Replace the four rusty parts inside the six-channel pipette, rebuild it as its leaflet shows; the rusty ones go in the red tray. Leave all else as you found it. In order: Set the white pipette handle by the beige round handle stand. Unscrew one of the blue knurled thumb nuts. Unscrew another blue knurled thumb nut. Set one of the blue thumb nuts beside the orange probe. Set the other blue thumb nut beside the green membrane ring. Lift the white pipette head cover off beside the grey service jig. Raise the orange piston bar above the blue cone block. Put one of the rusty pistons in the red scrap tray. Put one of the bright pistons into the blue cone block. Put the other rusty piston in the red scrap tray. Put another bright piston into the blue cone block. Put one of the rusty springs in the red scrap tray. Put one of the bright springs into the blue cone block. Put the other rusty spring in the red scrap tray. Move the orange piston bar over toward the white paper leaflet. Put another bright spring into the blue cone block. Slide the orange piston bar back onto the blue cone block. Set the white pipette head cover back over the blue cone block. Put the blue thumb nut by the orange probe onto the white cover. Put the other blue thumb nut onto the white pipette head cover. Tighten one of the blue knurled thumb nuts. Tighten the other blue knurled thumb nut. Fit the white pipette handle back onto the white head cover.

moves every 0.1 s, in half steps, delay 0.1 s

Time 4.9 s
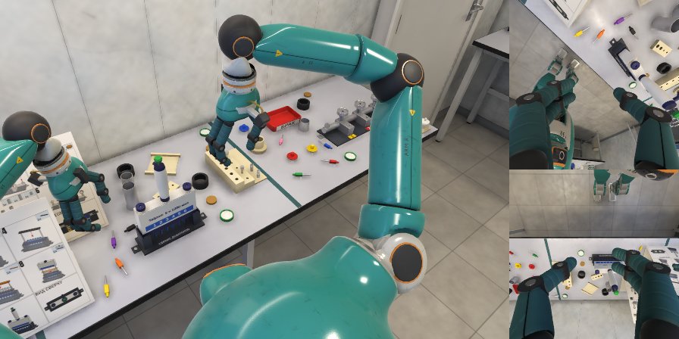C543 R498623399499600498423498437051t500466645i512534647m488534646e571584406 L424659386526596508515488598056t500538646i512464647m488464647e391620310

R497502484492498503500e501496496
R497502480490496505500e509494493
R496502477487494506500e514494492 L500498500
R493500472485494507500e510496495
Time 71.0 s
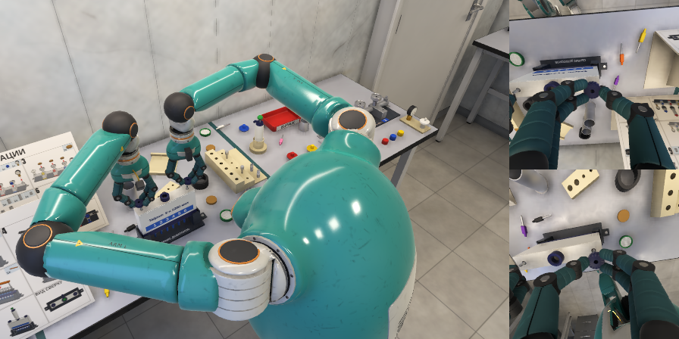C543 R465682438500600500589500546013t500485645i512515646m488515646e514627494 L434681415500600500412500452014t500515646i512483647m488485646e420634343

R557488476500518500500e516480510 L507490438500508500500
R567516473500524500500 L508516427499510498500
R557552476500528500500 L507550434497510499500
R543580483499534498500 L505578448497512499500
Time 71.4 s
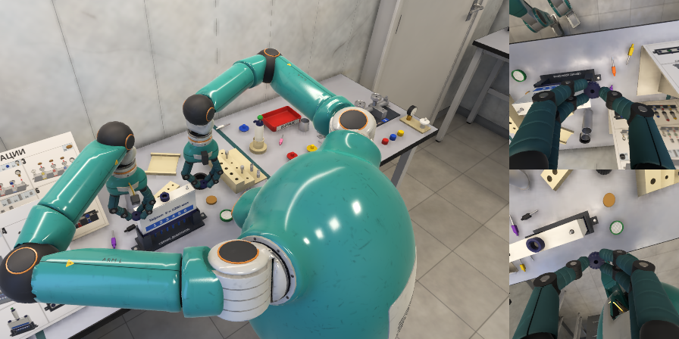C543 R477686433499600500595501531013t500485645i512515646m488515646e517627496 L435685402499600500409500458014t500515646i512483647m488485646e420635329

R534594487499536498500 L503592461499514498500
R528596488500534500500 L502594468500514500500
R526594489500532500500 L503594470500512500500
R526590489500528500500 L504592471500512500500
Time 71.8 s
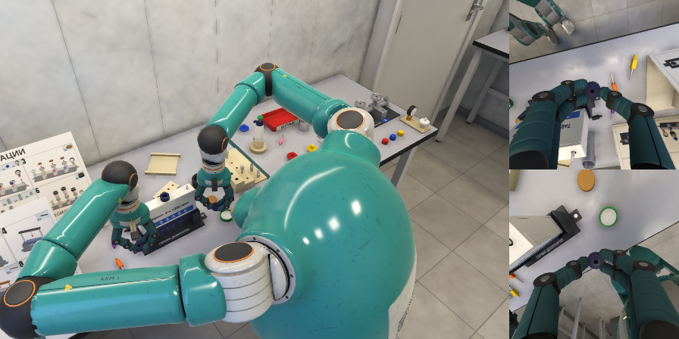C543 R484706430500600500600500506013t500485645i512515646m488515646e517640497 L436706394500600500406500467014t500515646i512483647m488485646e421645321

R521582492500520500500 L502582477500510500500
R515572495500514500500 L500570482
R510558497500508500500 L501558488500502500500
R506546499 L502548495
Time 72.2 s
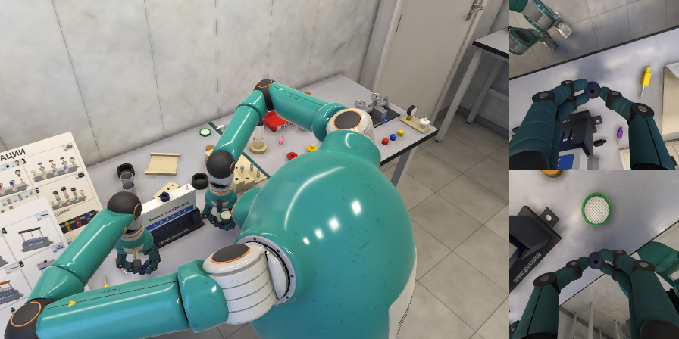C543 R487724428500600500600500494013t500485645i512515646m488515646e518651496 L436723390500600499404500472014t500515646i512483647m488485646e423653317

R503534501 L501534497
R500522500 L499522498
R500510500 L498510501
hold
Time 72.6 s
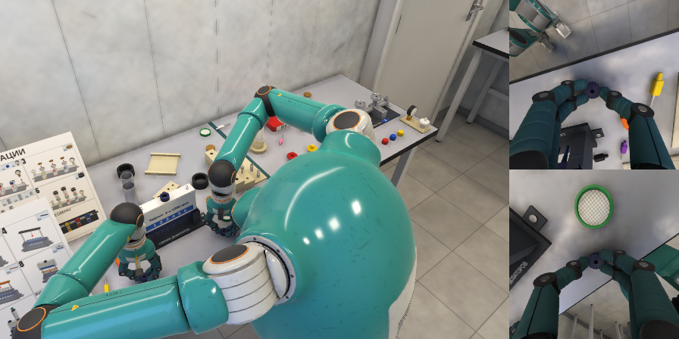C543 R488727428500600500600500494013t500485645i512515646m488515646e519654495 L436727390500600500404500472014t500515646i512483647m488486646e423656317

Li500512496
Lt500486494i500513495m500509496
Rt500511496i500491497m500491497 Lt500489495i500510496m500508497
Rt500504499i500497499m500497499 Lt500496499i500503499m500502499
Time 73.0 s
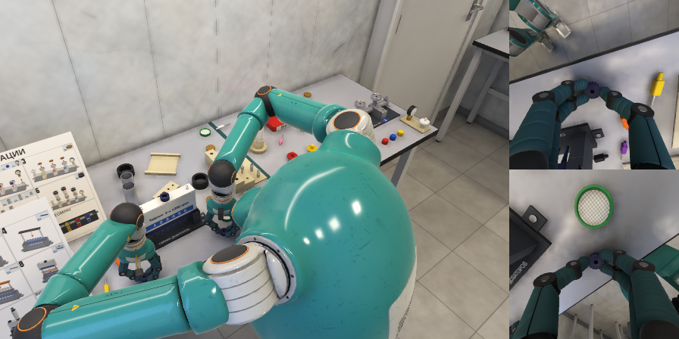C543 R488727428500600500600500494015t500484645i512516646m488516646e519654495 L436727390500600500404500472016t500516646i512482646m488485646e423656317

Rt500499500i500501500m500501500 Lt500501500i500499500m500499500
Rt500498500i500502500m500502500 Lt500502500i500497500m500498500
R500500500t500497500i500503500m500503500 L500498500t500503500i500497500m500497500
R501486502t500496500i500504500m500504500 L500484500t500504500i500496500m500495500
R500470504500502500500t500494499i500506500m500506500 L501466502t500506499i500494500m500493500
R499456512500506500500t500496500i500504501m500503501 L502450508500508500500i500497500m500495500
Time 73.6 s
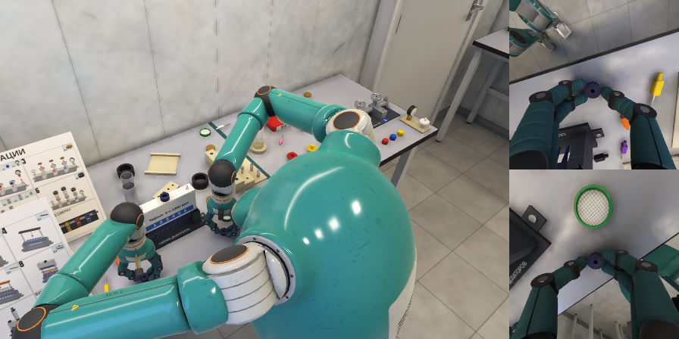C543 R488725429500600500600500494022t500480645i512519646m488520646e519652496 L436725390500600499404500472023t500520646i512479646m488481646e423654317

R503446519500512500500t500497500i500502500 L503438514500518500500i500499500
R505436531500524500500 L504424521500532500500t500501500i500501500
R505430542500534500500 L506414526500542500500
R505428555500542500500 L508408529500552500500
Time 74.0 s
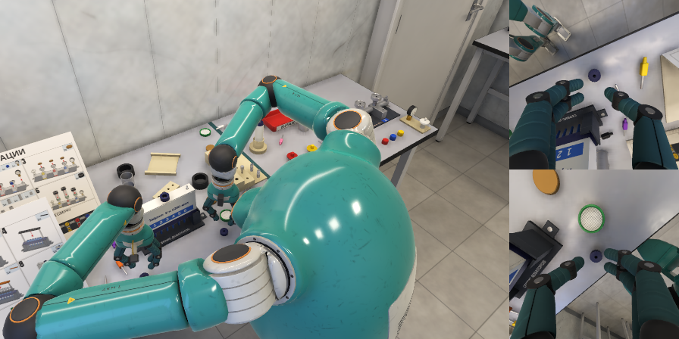C543 R488711435500600500597500476028t500477645i512522646m488522647e524643501 L437707394499600500400499494029t500524645i512477646m488477646e421646321

R509430567500548500500m500501500 L506408530499558498500
R509434576500552500500 L506410535499560498500
R508440579500554500500e573448528 L507416541499560498500
R508446574499548498500 L510426555500562500500
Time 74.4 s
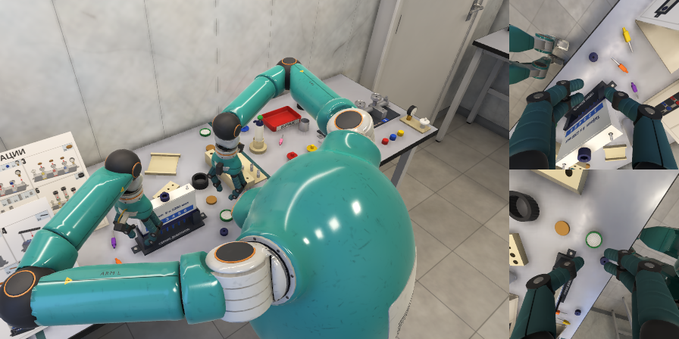C543 R490698449499600500584500446029t500476645i512522646m488523647e539632508 L439690401500600500405500532029t500524645i512477646m488477646e420637330

R508450570499542498500 L512436568500560500500e502464575
R505458560500532500500 L514450576500554500500
R505464549500522500500 L515462580500548500500e512466581
R504472538500516500500 L514486572500536500500e514470569
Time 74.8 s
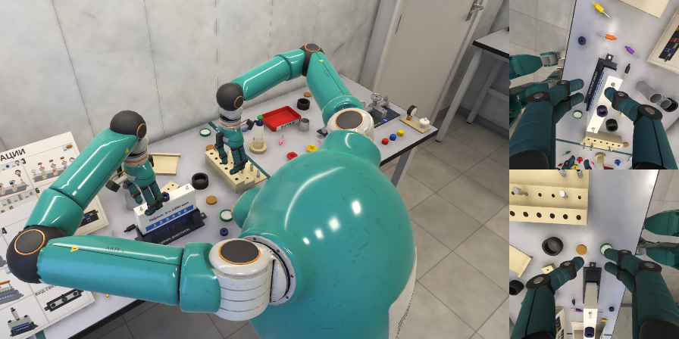C543 R491687464500600500565500424029t500476645i512522646m488523647e551625511 L441677416500600500428500569029t500524645i512477646m488477646e421630347

R503480528502510499500 L509506558500526500500e514486554
R503490514502504499500 L506522535
R500498504 L503528514503504501500
L500520504
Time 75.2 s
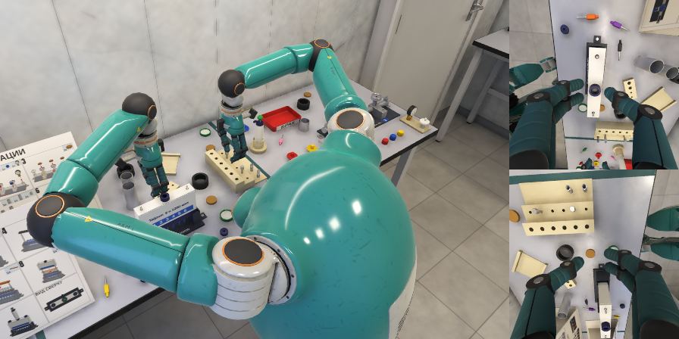C543 R492684469500600500560500420029t500476645i512522646m488523647e554623511 L444679426500600499440501580029t500524645i512477646m488477646e423629355

L498508501500500500500
hold
hold
hold
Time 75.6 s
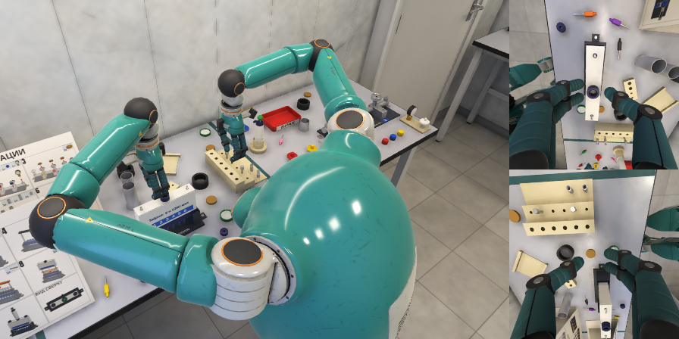C543 R492684469500600500560500420029t500476645i512522646m488523647e554623511 L443681427500600500441500580029t500524645i512477646m488477646e423630355

L510506506t500508500i500492500m500492500
L520514512
L523524515
L519534515
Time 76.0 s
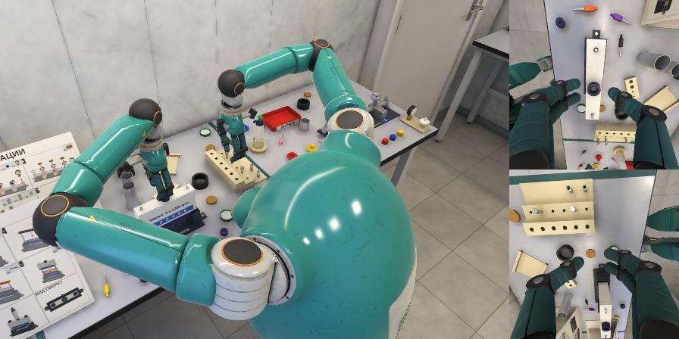C543 R492684469500600500560500420029t500476645i512522646m488523647e554623511 L447683429500600500440500580043t500531645i512470647m488470646e424632358

L511544508
L504548503
L500546500
L498538501
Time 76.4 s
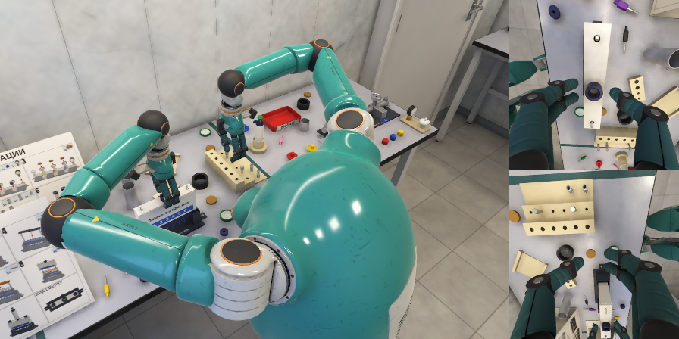C543 R492684469500600500560500420029t500476645i512522646m488523647e554623511 L448694430500600500440500580045t500532645i512469647m488469646e424637359

L500528500
L500522500
hold
hold
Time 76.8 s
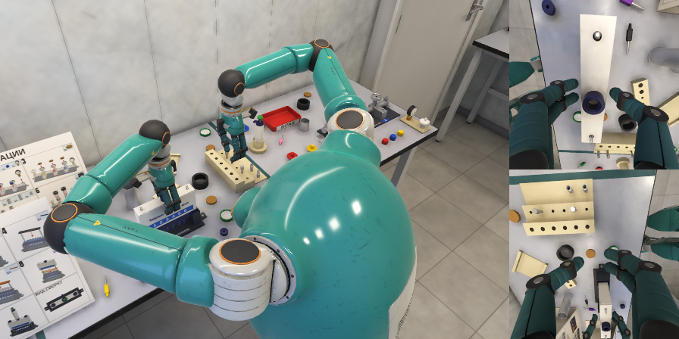C543 R492684469500600500560500420029t500476645i512522646m488523647e554623511 L448698430500600500440500580045t500532645i512469647m488469646e424640359

L500500500
hold
Lt500496500i500504500m500504500
Li500505500
Lt500495500i500505500m500504500
Lt500496500i500505500m500504500
Lt500496500i500505500m500504500
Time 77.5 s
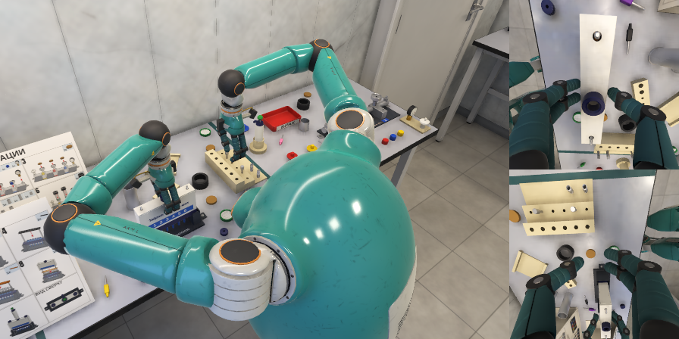C543 R492684469500600500560500420029t500476645i512522646m488523647e554623511 L448698430500600500440500580035t500527645i512475646m488474646e424640359

Lt500496500i500505500m500504500
Lt500496500i500505500m500504500
Lt500501500i500499500m500504500
Lt500499500i500501500m500500501
Lt500489496i500509497m500506498
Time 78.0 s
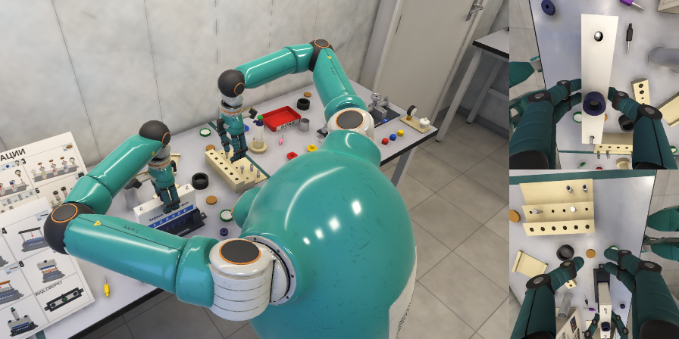C543 R492684469500600500560500420029t500476645i512522646m488523647e554623511 L448698430500600500440500580030t500525646i512477647m488478647e424640359

Lt500479492i500516494m500514495
Lt500473488i500521492m500520492
Lt500475489
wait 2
L500484500
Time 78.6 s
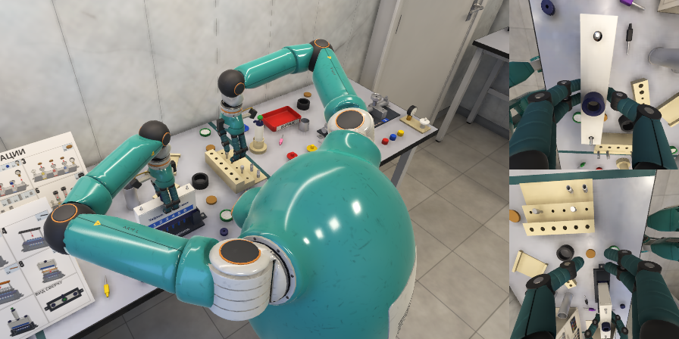C543 R492684469500600500560500420029t500476645i512522646m488523647e554623511 L448698430500600500440500580026t500522644i512479646m488479646e424640359

L500466500
L500450500
L502438499
L502422499
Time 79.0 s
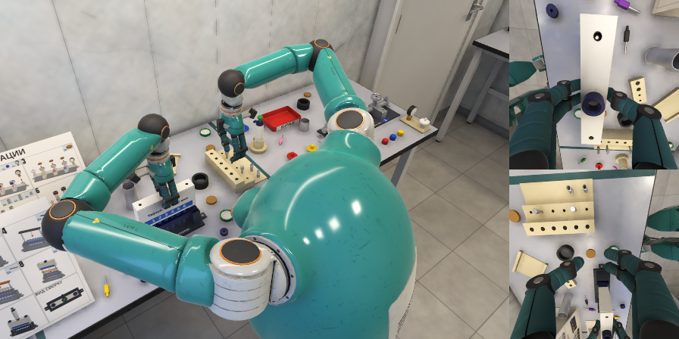C543 R492684469500600500560500420029t500476645i512522646m488523647e554623511 L448690430500600500440500580026t500522644i512479646m488479646e424634359

L502414499
L510414488
L521424470
L537456444
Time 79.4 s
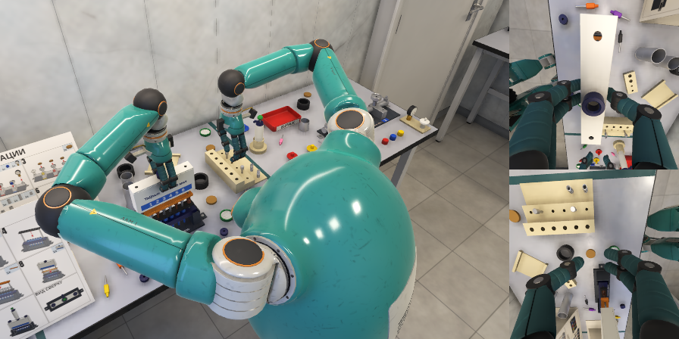C543 R492684469500600500560500420029t500476645i512522646m488523647e554623511 L450672428500600500440500580026t500522644i512479646m488479646e424624358

L548494427
L544538431
L532572448
L520592468
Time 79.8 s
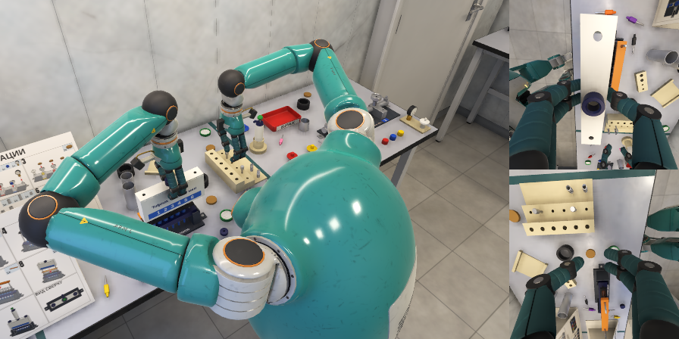C543 R492684469500600500560500420029t500476645i512522646m488523647e554623511 L459676413499600500440499580026t500522644i512479646m488479646e421628349

L513598482
L511600486
L508596485
L505586488
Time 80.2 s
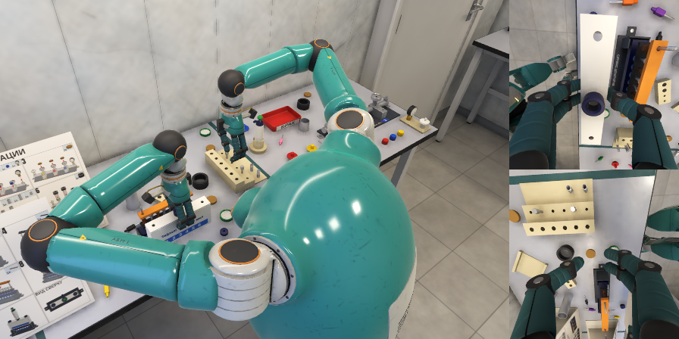C543 R492684469500600500560500420029t500476645i512522646m488523647e554623511 L462695410500600500440500580026t500522644i512479646m488479646e421641346

L504576494
L501562497
L499548498
L500532500
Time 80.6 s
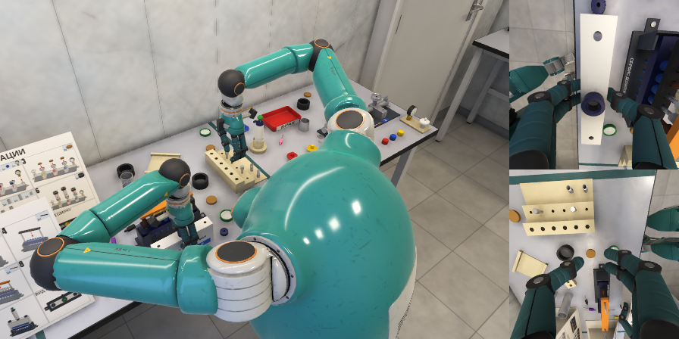C543 R492684469500600500560500420029t500476645i512522646m488523647e554623511 L462712408500600500440500580026t500522644i512479646m488479646e422649345

L500522500
hold
L500502500
hold
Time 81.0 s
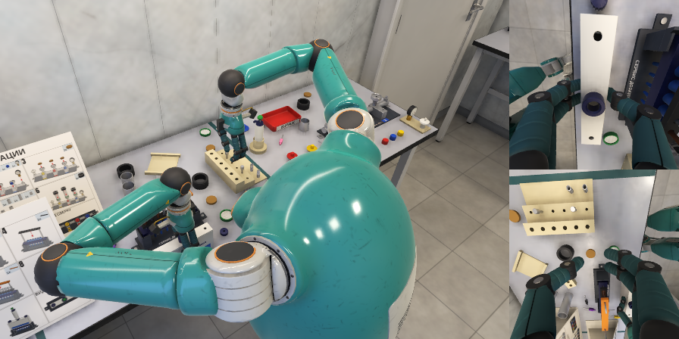C543 R492684469500600500560500420029t500476645i512522646m488523647e554623511 L462715408500600500440500580026t500522644i512479646m488479646e422651345

hold
Lt500487496i500511497m500510497
Lt500501500i500501500m500501500
Lt500501500i500499500m500499500
L500496500t500502500i500497500m500497500
L500484500t500502500i500496500m500496500
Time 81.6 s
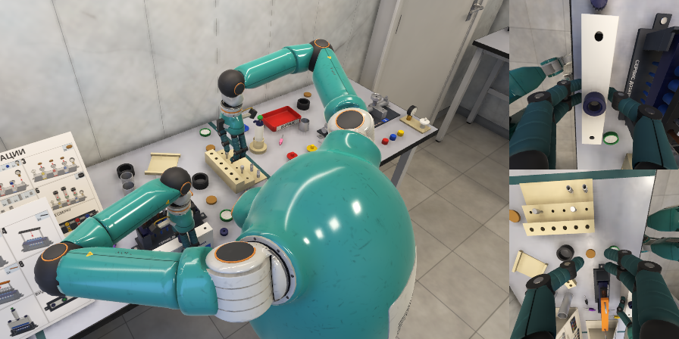C543 R492684469500600500560500420029t500476645i512522646m488523647e554623511 L463715408500600500440500580030t500524645i512477646m488477646e422651345

L500466500t500507500i500492500m500493500e496474504
L497450504t500507500e496462504
L495438507
L486422516m500498500
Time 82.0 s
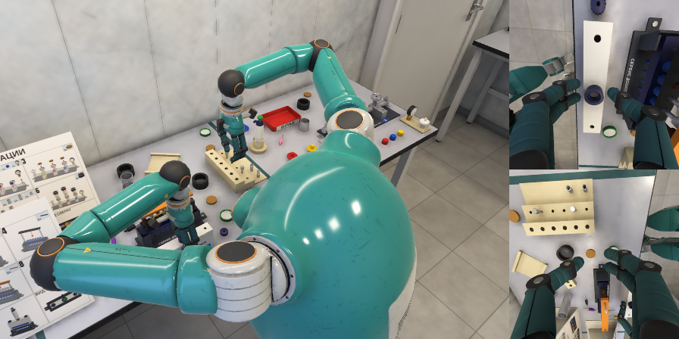C543 R492684469500600500560500420029t500476645i512522646m488523647e554623511 L462706409500600500440500580043t500531645i512470647m488471646e421644346

L478416522
L469408531
L465410538
L457420544
